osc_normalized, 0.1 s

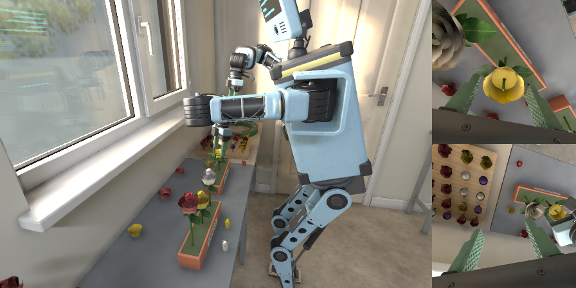R 365 -168 347, 14 8 -99, -50 87 0, 63. L 386 38 160, 13 11 -99, -66 75 0, 68. Base. Camera 135 946 590, 26 -89 -39, -96 -27 -3

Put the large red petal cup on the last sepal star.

[0.067, 0.045, -0.080, 0.005, -0.009, -0.020, -0.15, 0.021, 0.010, 0.051, -0.001, -0.007, -0.021, -0.24, 0.000, 0.000, 0.000]
